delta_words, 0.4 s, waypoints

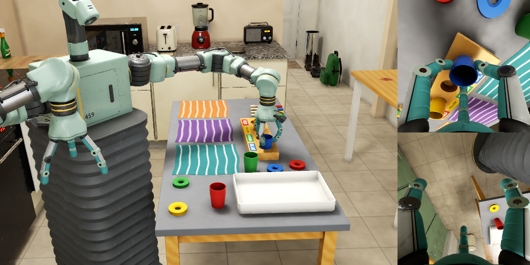R -333 487 900, 0 100 0, 67 0 74, 142, tips 0 -82 147, 71 41 147, -71 41 147. L 245 672 1425, 0 100 0, -49 0 -87, 44, tips 0 29 146, 26 -15 146, -26 -15 146. Base. Camera 739, -1 41 91, 100 3 0

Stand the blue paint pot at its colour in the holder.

R right 1 tipaway 0 L down 1 tipaway 0 open 12t500508500i506496500m494496501 B500500500
